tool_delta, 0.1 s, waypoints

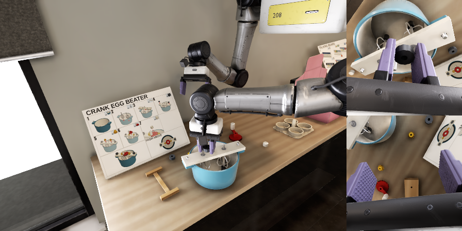R 59 273 760, -21 87 -45, -90 0 43, 94. L 70 385 526, 0 100 1, -91 0 41, 26. Base. Camera 555, -5 44 90, 99 11 0

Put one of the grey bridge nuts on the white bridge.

R498501501500500500500 L495536497500501455474 B501500500
